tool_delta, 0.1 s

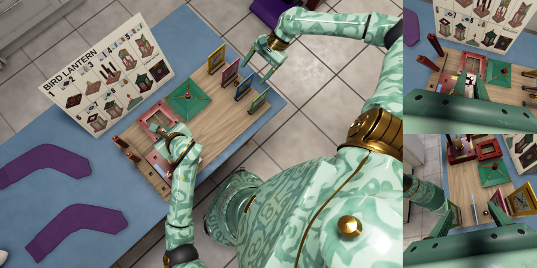R 183 881 421, -45 79 -42, -68 0 73, 80. L -126 861 203, -42 79 45, 73 0 68, 17. Base. Camera 1938, 0 98 22, 100 0 0

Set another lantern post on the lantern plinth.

R500500500 L489518504500500500483 B500500500
